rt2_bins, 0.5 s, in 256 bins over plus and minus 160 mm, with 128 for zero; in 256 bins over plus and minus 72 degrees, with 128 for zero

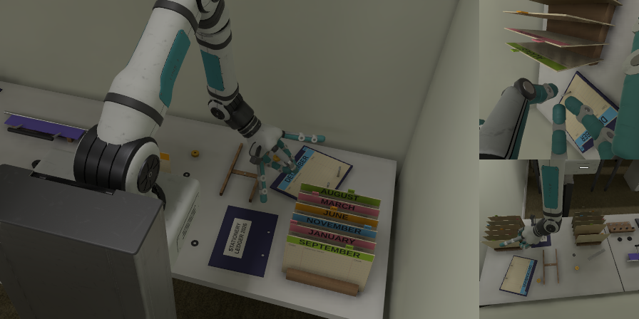R 491 -245 175, -2 -74 -68, 71 46 -53, 16, tips 0 -16 146, 113 -37 129, 9 13 147, -9 13 147, -106 -35 136. Base. Camera -487 -351 1135, 70 18 -69, 27 -96 2

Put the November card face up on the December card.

0 83 101 147 147 108 101 229 128 128 128 128 128 128 128 128 128 128 128 128 128 128 128 128 128 128
